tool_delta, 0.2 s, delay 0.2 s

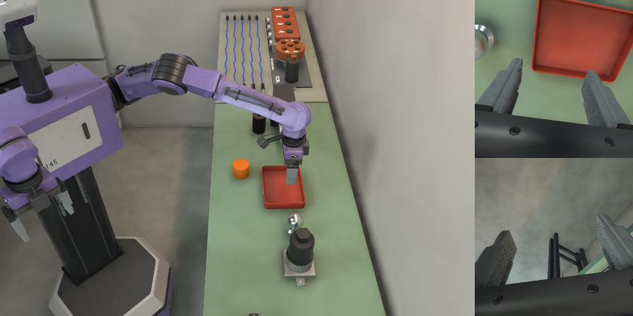R -424 737 579, 0 100 0, 71 0 71, 94. L 151 905 892, 1 100 1, 0 -1 100, 70. Base. Camera 1044, 0 69 72, 100 1 0

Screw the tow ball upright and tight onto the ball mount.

R500500500 L491394513501500501503 B500500500
